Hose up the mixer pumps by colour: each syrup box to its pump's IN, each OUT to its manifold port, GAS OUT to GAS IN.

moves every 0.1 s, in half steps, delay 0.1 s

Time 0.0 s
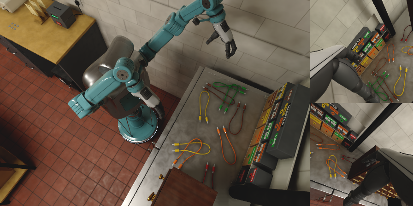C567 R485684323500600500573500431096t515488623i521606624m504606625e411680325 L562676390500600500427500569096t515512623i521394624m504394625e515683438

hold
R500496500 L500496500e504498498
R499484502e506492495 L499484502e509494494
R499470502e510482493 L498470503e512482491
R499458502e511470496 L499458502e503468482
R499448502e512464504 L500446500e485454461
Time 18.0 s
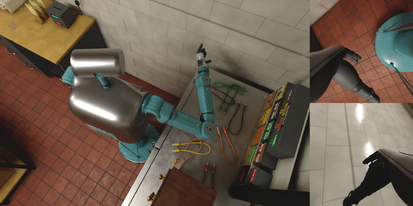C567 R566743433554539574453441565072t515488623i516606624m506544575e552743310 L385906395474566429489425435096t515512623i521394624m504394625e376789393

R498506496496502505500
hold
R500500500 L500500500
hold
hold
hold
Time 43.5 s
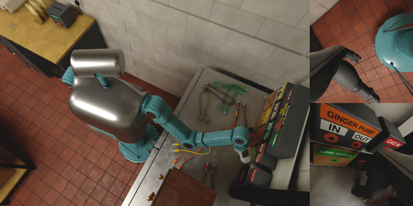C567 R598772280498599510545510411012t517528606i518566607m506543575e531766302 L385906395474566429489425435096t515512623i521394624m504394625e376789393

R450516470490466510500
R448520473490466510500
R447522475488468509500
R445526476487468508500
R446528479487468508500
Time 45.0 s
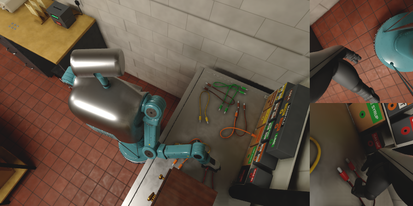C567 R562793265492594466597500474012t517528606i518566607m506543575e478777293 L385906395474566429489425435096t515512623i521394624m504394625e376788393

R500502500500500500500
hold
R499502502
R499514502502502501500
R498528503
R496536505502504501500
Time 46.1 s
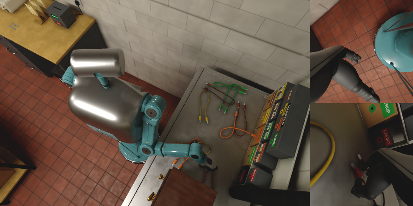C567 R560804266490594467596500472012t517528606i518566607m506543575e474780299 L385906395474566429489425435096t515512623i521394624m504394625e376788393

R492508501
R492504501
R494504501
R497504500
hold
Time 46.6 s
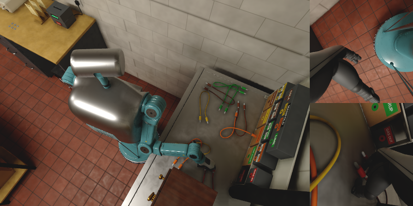C567 R559806266490594467596500472012t517528606i518567607m506543575e472780300 L385906395474566429489425435096t515512623i521394624m504394625e376788393

R499504502i499499501
hold
hold
hold
Rt500503500i500497500
Rt500505500i500495500
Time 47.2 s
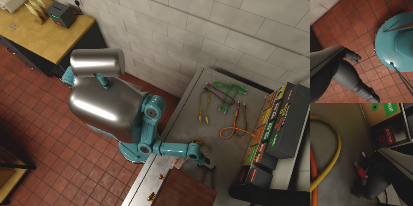C567 R559806267491594467596500472012t518528606i517566608m506543575e472780300 L385906395474566429489425435096t515512623i521394624m504394625e376788393

Ri501495500
Ri500495500
Ri500496501
Ri500501501
Rt501502498i501497498m500500499
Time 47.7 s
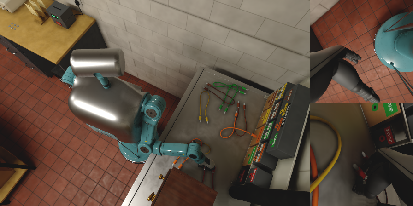C567 R559806267491594467596500472005t517532606i518561607m506543574e472780300 L385906395474566429489425435096t515512623i521394624m504394625e376788393

Rt501507496i502492496m500500497
Rt501511494i502488494
R500498500m500500497
R500492500t501512495i502487494m500500497
R501482498t501510496i502489495m500500497
R500476500t500505498i501492497m500500497
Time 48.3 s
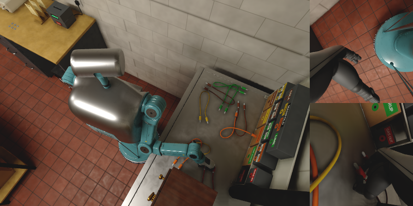C567 R559805267490594467596501472002t518535605i518559607m506543570e472780300 L385906395474566429489425435096t515512623i521394624m504394625e376788393

R500470500t500503499i501494498m500500497
R500470500t500504499i501494497m500500497
R500480500m500500497
Rm500500497
hold
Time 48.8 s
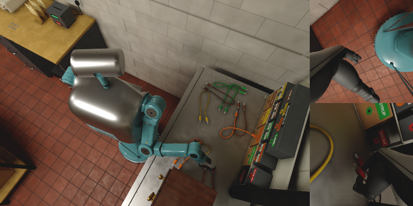C567 R559799267490594467596500472003t518534606i518559608m506544565e474778297 L385906395474566429489425435096t515512623i521394624m504394625e376788393

hold
R494486518500514500500m500501499
R485470536500528500500
R483464552500534500500i501493496m500501499
R487466560499536502500t501507497i502492496
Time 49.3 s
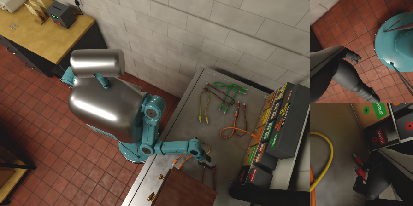C567 R556795272486594469592500460004t518533606i518559608m506544563e477781301 L385906395474566429489425435096t515512623i521394624m504394625e376788393

R498472559499536502500t501509496i502491495
R515482554500536500500t501510495i502490494
R536492542502536501500t501509496
R556502532500534503500t501504498i501494497
R576514520499534502500t501505498e597498541
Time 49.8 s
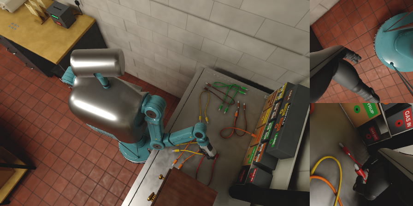C567 R560790285477594475574501432003t518534606i518559607m506545563e497784308 L385906395474566429489425435096t515512623i521394624m504394625e376788393

R587524508500534500500t501507497i502492495e599498568
R591530499500532500500t501508497i502491495e596492585
R586534495498530499500t501510496i502490494e590482586
R570538493498528499500t501511495i502488493e572476567
R553540493498524499500t501512494i501487492e552478537
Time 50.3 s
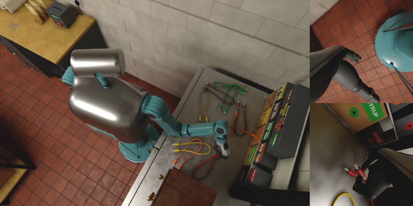C567 R582797287469594483550501413003t518534606i520559608m506545563e521781327 L385906395474566429489425435096t515512623i521394624m504394625e376788393

R529534495
R510528497t502513494i499486492
R500522500501500498500t502511495i499488493
R497522500t502509497i499489495
R497524500t503510497i500488494
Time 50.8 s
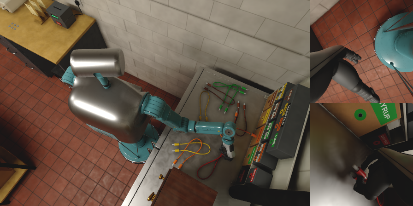C567 R587802286469594485542500409002t517535604i522559607m506545563e524779329 L384906395474566429489425435096t515512623i521394624m504394625e376789393

R497524500t503508498i499489494
Rt502502500i501496498
Rt501499501i502500500
Rt501498501i502500500
Rt501496502i502500500
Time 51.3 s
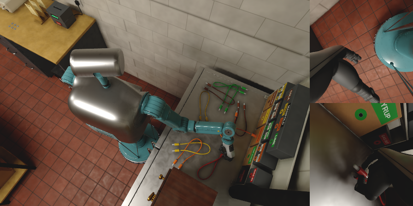C567 R588803286470594486542500409002t515536602i521561608m506545563e524779329 L385906395474566429489425435096t515512623i521394624m504394625e376789393

Rt502495503i501501499
Rt501491506i500505499m500500502
Rt502489506i498506500m500499506
Rt503489507i497504501m500498507
Rt505491506i497502501m500499507
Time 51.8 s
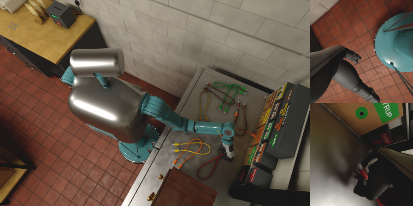C567 R587804286469594486542500409010t514530602i522565607m506544565e524780329 L385906395474566429489425435096t515512623i521394624m504394625e376789393

R500504500t502500501m500500504
R496486502t500503499i498500500m500500505
R497464500t499504499m500500505
R500448500m500501506e517490508
R500448500m500501503e522486517
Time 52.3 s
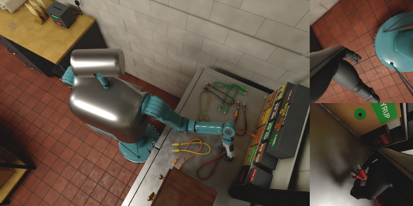C567 R587799286469594486542501409014t518526607i518567608m506543572e526778330 L385906395474566429489425435096t515512623i521394624m504394625e376789393

R500466500m500500501e515490514
hold
hold
hold
R502496507499486502500t500501500i500499500e496504512
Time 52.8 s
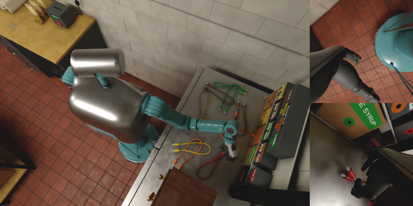C567 R587793286469594486542501409014t517526607i517567608m506543574e528777331 L385906395474566429489425434096t515512623i521394624m504394625e377788393

R508490513498472503500e493506522
R508486519496464505500e488508516
R508486519496464505500
R510486520498464503500
R511486521498464503500
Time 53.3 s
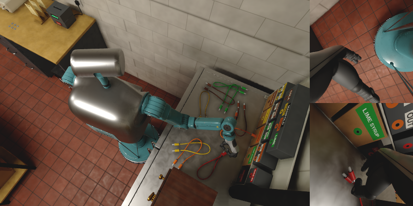C567 R589790289471592476565500424013t517527607i517566608m506543574e526779334 L385906395474566429489425435096t515512623i521394624m504394625e376789393

R513484522498462503500
R512482524496464502500
R512482524496464502500
R512482524495464504500
R512482524495464504500
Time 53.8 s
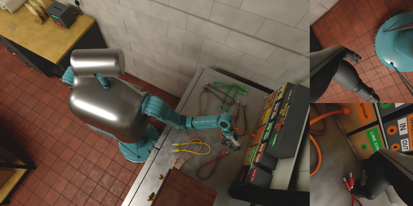C567 R593785296480590462588500453013t517527607i517566608m506543574e523780332 L385906395474566429489425435096t515512623i521394624m504394625e376789393

R512482524496464502500
R511484521497464500500
R510484520496464502500
R510484520496464502500
R508484519494464501500
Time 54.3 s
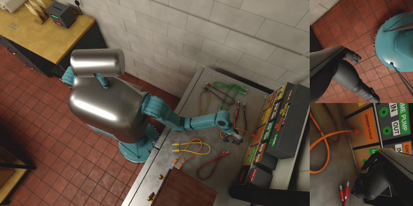C567 R597781301492588454599501485013t517527607i517566608m506543574e521781329 L385906395474566429489425435096t515512623i521394624m504394625e376789393

R508484516496464499500
R506486515496464499500
R506488512496464499500
R504490511496464499500
R504492508496464499500e491500468
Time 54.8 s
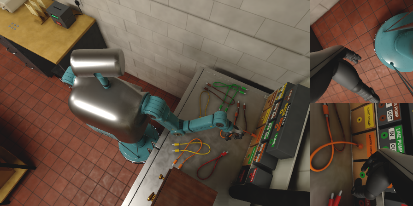C567 R599777305509586450598500518013t517527607i517566608m506543574e519781324 L385906395474566429489425435096t515512623i521394624m504394625e376789393

R502492507496464499500e488498456
R502492504497464498500e487496458
R500494503497464498500e487498468
R497496500497464498500
R497498498497464498500
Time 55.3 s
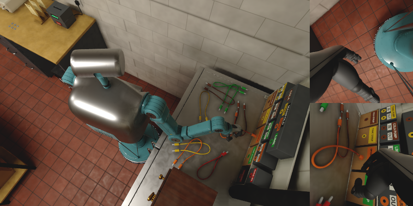C567 R600775306527584452587500550013t517527607i517566608m506543574e516781314 L385906395474566429489425435096t515512623i521394624m504394625e376789393

R498498493497464498500
R496500492497464498500
R494502491497462498500
R494504488497462498500
R491506486496464495500
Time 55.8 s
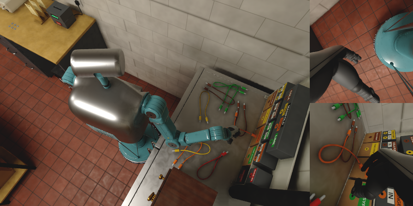C567 R600775305544581462564501576013t517527607i517566608m506543574e512780306 L385906395474566429489425435096t515512623i521394624m504394625e376789393

R490506483496464495500
R490506483498464496500
R492508481498464496500e490490477
R490510480498464496500e491490478
R489510479498464496500e494488475
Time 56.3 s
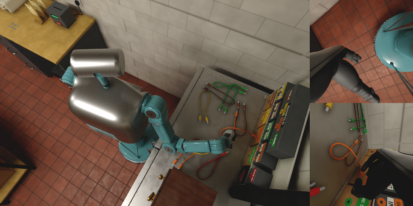C567 R598777300558578478536500593013t517527607i517566608m506543574e508777299 L385906395474566429489425434096t515512623i521394624m504394625e377788393

R488510476499464494500
R489510474499464494500
R488512476501464496500
R488512476501464496500
R488512473499464494500
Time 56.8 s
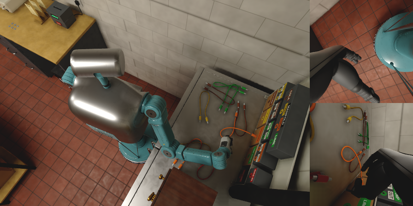C567 R595780295566575499503499600012t517527607i517566608m506543574e507773292 L385906395474566429489425435096t515512623i521394624m504394625e377788393

R489512474499464494500
R490512477501464496500
R491512478501464496500
R493512480501464496500e513460462
R493510480501464496500e513454457
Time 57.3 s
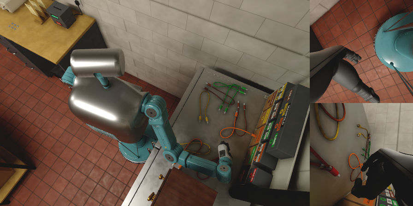C567 R592783290566572522469499595012t517527607i517566608m506543574e510766284 L385906395474566429489425435096t515512623i521394624m504394625e377788393

R493510482501464496500e516452462
R495510486501468496500e522456471
R499506492500480497500e516472485
hold
hold
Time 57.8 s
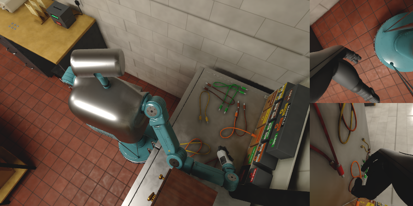C567 R591784287561570537449500586012t517527607i517566608m506543574e514757278 L385906395474566429489425435096t515512623i521394624m504394625e376789393

hold
R504482521e494492491
R510462543e493490490
R514456558e500496497
R514458561
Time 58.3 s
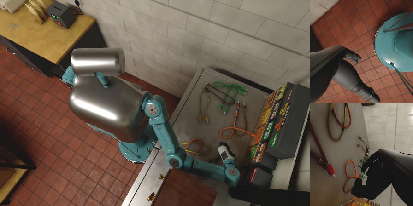C567 R593778295561570536449500586012t517527607i517566608m506543574e513756277 L385906396474566429489425435096t515512623i521394624m504394625e376788393

R516460568
R518460572
R517462573
R514466564
R509480537
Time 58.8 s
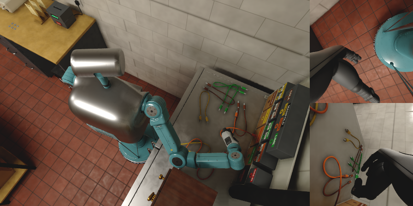C567 R597768313561570536449500586012t517527607i517566608m506543574e518757280 L385906395474566429489425435096t515512623i521394624m504394625e376789393

hold
hold
hold
B504500495
B514500483
B527500465
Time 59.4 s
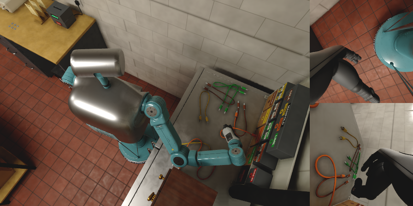C567 R597767314562570536449500586012t517527607i517566608m506543574e518757280 L385906396474566429489425435096t515512623i521394624m504394625e377789394

B539500450
B546499441
R502500504 B548499438
B545499442
B537500453
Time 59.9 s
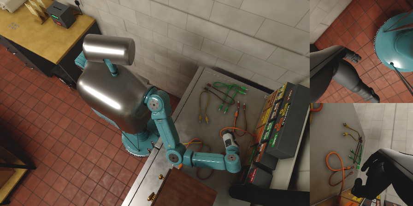C567 R597767301568570523468500595012t517527607i517566608m506543574e512757284 L406906425460566436476425438096t515512623i521394624m504394625e400788427

B525500468
B510500486
hold
hold
hold
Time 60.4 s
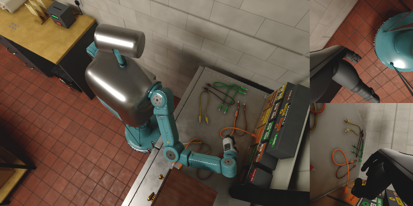C567 R596767296570570517476500597012t517527607i517566608m506543574e510757286 L415906434455566440471425441096t515512623i521394624m504394625e407788435

hold
hold
hold
hold
hold
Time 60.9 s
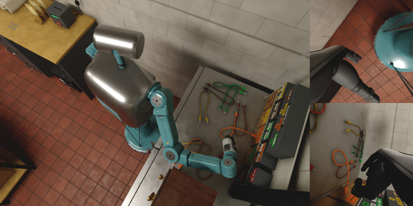C567 R596767296569570517476500597012t517527607i517566608m506543574e510757286 L415906434455566440471425440096t515512623i521394624m504394625e406789435

hold
R492518484500488500500
R483536467500476500500
R480552460500472500500
R484558465500476500500
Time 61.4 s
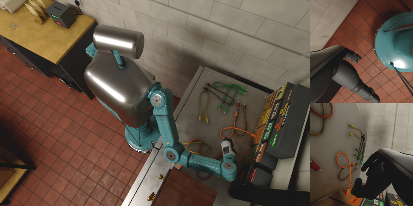C567 R594771293568570523468500595012t517527607i517566608m506543574e511755285 L415906434455566440471425440096t515512623i521394624m504394625e406789435

R487558475500482500500
R492550484498486499500
R496530492
hold
hold
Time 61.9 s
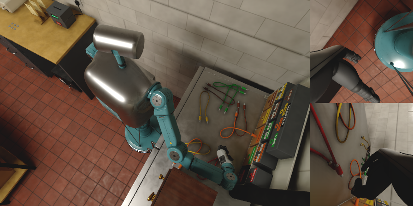C567 R591784287564569534453500588012t517527607i517566608m506543574e515754285 L415906434455566440471425440096t515512623i521394624m504394625e406789435

hold
R500524500
R500548500
R500556500502502501500
R500554500
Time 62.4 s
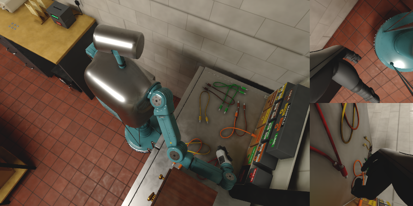C567 R591789287564569533453500588012t517527607i517566608m506543574e515755286 L415906434455566440471425440096t515512623i521394624m504394625e406789435

R500546500
R500534500
R500524500
R498516499
R500508500
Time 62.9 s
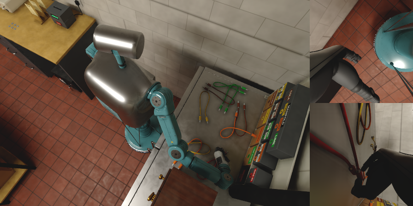C567 R591800287564569533454500589012t517527607i517566608m506543574e516758288 L415906434455566440471425440096t515512623i521394624m504394625e406789435

hold
R500500500
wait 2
Rt500505500i500495500
hold
Ri500495500
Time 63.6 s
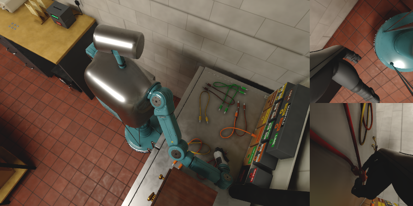C567 R591801287564569533454500589008t517531607i518563608m506543574e516758288 L415906434455566440471425440096t515512623i521394624m504394625e406789435

Ri501495500
Rt500502500i501495500
Rt500498499i500498499
Rt501502497i501497497m500500498
Rt501506496i501495496m500500497
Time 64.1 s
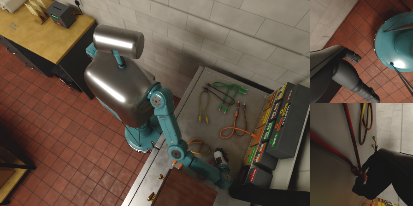C567 R591801287564570533454500589006t517531607i518559608m506543574e516758288 L415906434455566440471425440096t515512623i521394624m504394625e406788435

R500496500i501495497m500500497
R500488500t501507498i501493498m500500497
R500478500t500506498i501492497m500500497
R500468500m500500497
R500460500t500507497m500500497
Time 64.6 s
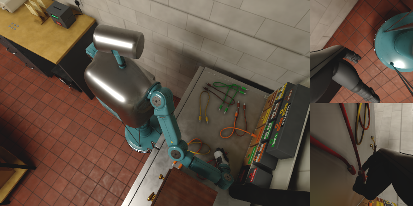C567 R591796287564569533454500589003t518533606i518559608m506543569e516757288 L415906434455566440471425440096t515512623i521394624m504394625e406789435

R500454500
R500462500m500500497
hold
R500496500m500500497
hold
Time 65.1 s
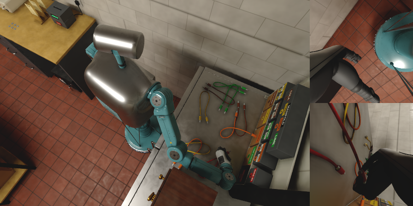C567 R591789287564570533454500589003t518534606i518559608m506543564e515756286 L415906434455566440471425440096t515512623i521394624m504394625e406789435

hold
R499468502t501510495i502488493m500501499
R495436504t501513493i503485491e489482484
R491420506e479468474
R487424508t502514493i504484491m500501500e479468474
R491452506
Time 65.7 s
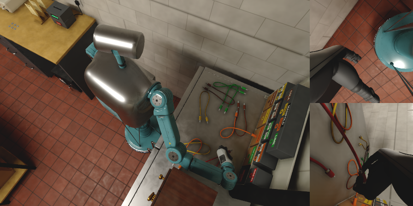C567 R589776288564570533454500589002t518534605i519558608m506544563e511750282 L415906434455566440471425440096t515512623i521394624m504394625e407788435

hold
hold
R500500500
hold
B501500500
B509502500
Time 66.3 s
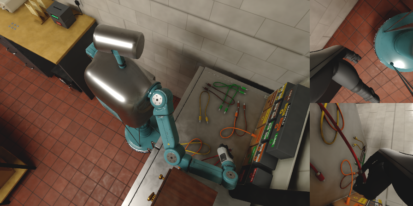C567 R588772288564569533454500589003t518534606i518558608m506545563e511750282 L415906434455566440471425440096t515512623i521394624m504394625e407788435

B524504499
R504500505499500502500 B538506499
B544507499
B541506499
B528504499
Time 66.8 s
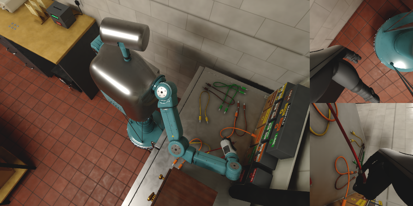C567 R597772303563570533454500589003t518534606i518558608m506545563e520750298 L424906449455566440471425441096t515512623i521394624m504394625e417788451

B511502500
hold
hold
hold
hold
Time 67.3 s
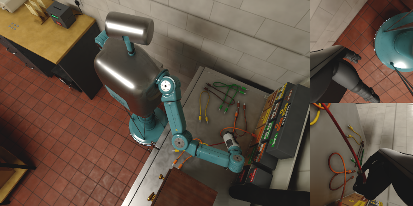C567 R599772306564570533455500589003t518534606i518558608m506545563e522750300 L426906453455566440471425440096t515512623i521394624m504394625e418788454

hold
hold
R497500498500502500500
R494504491493512500500
R488508483484524501500t501514494i503484490
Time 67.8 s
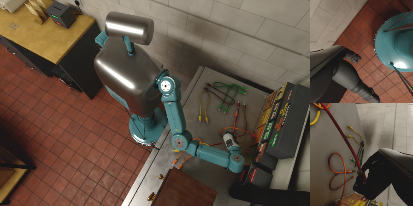C567 R599772306564570531456500590003t518534606i518558608m506545563e520750300 L427906453455566440471425441096t515512623i521394624m504394625e418788454

R478506476482530501500
R469498471482532501500
R459484471482532504500
R449468474482530504500
R440448480484528505500
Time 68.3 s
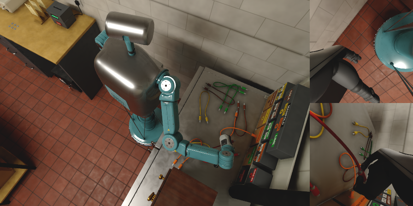C567 R591771298567574501482515597003t517534606i520558608m506545563e504752300 L427906453455566440471425441096t515512623i521394624m504394625e418788454

R434432485486526505500e452494501
R433426489486524505500e460492500
R435424493488524506500e462480494
R435422493490522507500
R437422490490522507500
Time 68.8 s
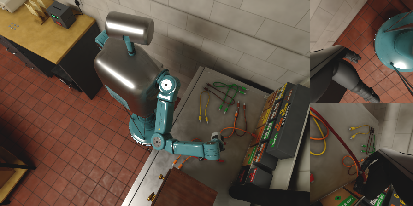C567 R573752294561576475504528596003t517534606i520558608m506545563e491747298 L427906453455566440471425441096t515512623i521394624m504394625e418789453

R448438483487524508500
R462460474486528509500
R493508460488526509500
R523554450491522508500
R543578450492516507500t503514494i502484489e533542510
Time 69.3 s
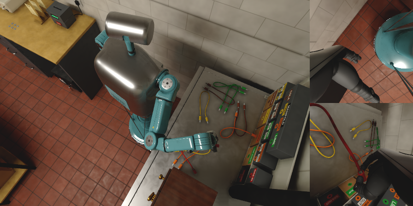C567 R564744286547576454523539589003t517534606i520558608m506545563e486741297 L426906453455566440471425441096t515512623i521394624m504394625e418789454

R548582456494512505500e543548513
R552584461495510504500
R551584463495508504500
R551584463496508505500e546540515
R553586463498508503500e552542517
